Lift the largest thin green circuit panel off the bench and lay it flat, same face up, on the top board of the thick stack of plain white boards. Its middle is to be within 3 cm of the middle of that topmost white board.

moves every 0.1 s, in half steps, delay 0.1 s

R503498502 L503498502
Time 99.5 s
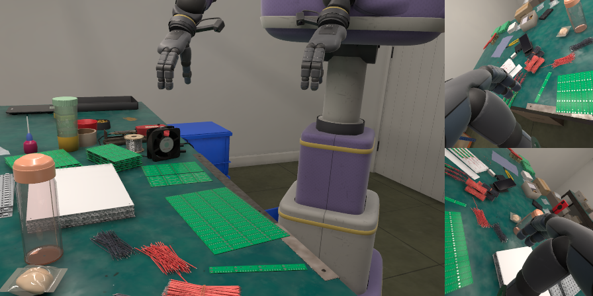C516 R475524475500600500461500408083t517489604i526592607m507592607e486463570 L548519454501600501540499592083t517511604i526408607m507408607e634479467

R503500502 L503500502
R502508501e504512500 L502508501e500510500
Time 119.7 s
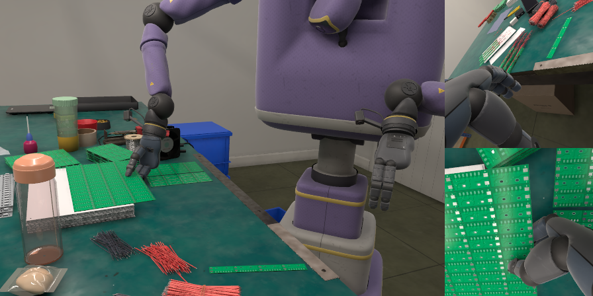C516 R444585485464540416516591537000t517535605i526545606m507545607e452487554 L579569427501600501540499592083t517511604i526408607m507408607e664520442

R502498501513500494500t500499500i500501500m500501500
R502498501516502493500t500497500i500503500m500503500
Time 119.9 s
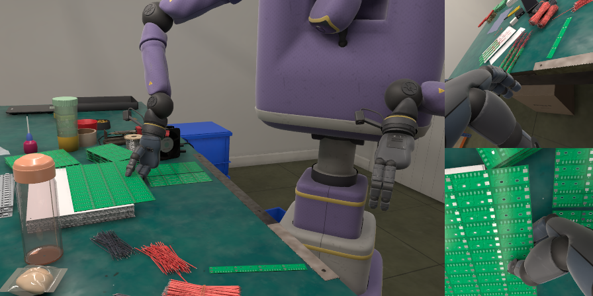C516 R444585485464543417517590540000t517534605i526546607m507546607e452486553 L579569427501600501540499592083t517511604i526408607m507408607e664520442

R507498500516506493500t500496499i500505499m500505499
R517498498513514494500t500491500i500512499m500511499
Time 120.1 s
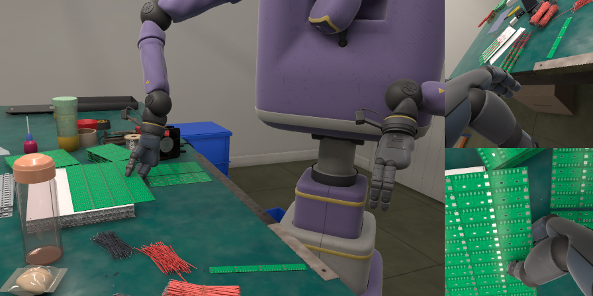C516 R444586485465549420520587545000t517531605i526547607m507547607e451485551 L579569427501600501540499592083t517511604i526408607m507408607e664520442

R535498495506530497500t500489500i500509500m500509500
R548496493503546499500t500490500
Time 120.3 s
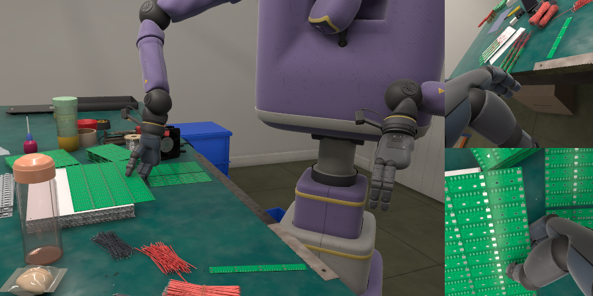C516 R445586485463554424524584548008t517528605i526551606m507551606e450485550 L579569427501600501540499592083t517511604i526408607m507408607e664520442

R552492493500554500500t500498500
R545486494500554500500
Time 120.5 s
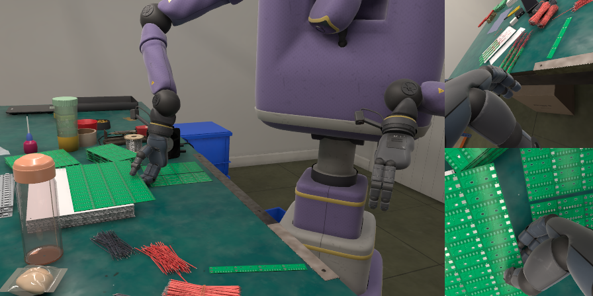C516 R450586484451555432532584544020t517521605i526557607m507557607e452489549 L579569427501600501540499592083t517511604i526408607m507408607e664520442

R528480495500550500500t500503501
R510478494499542502500
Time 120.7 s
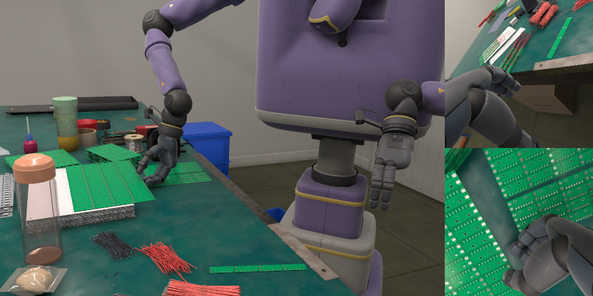C516 R455585484438555444541584537020t517521605i526557607m507557607e453493548 L579569427501600501540499592083t517511604i526408607m507408607e664520442

R495484493499526502500
R482492492
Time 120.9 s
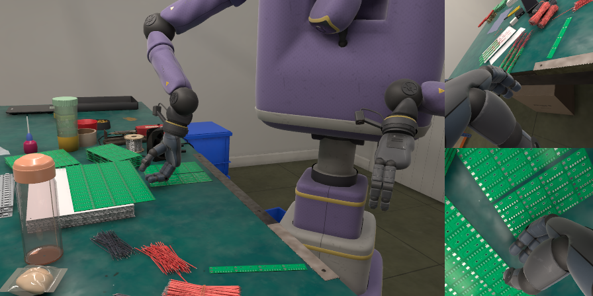C516 R456583483430555454546584530019t517523606i526557607m507557607e454495546 L579569427501600501540499592083t517511604i526408607m507408607e664520442

R474496489
R469496486
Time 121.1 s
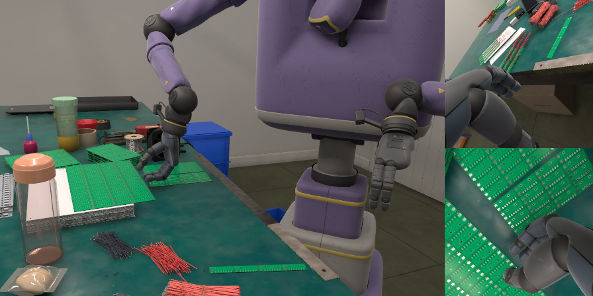C516 R454582482428555458547584528018t517523606i526557607m507557607e454495546 L579569427501600501540499592083t517511604i526408607m507408607e664520442

R467496485
R467496485
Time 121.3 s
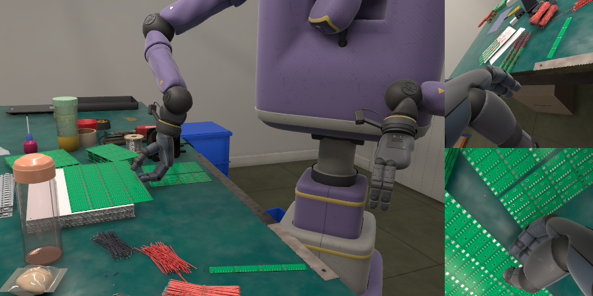C516 R450582481428555458547584528018t517523606i526557607m507557607e454494545 L579569427501600501540499592083t517511604i526408607m507408607e664520442

R469498486
R475498488
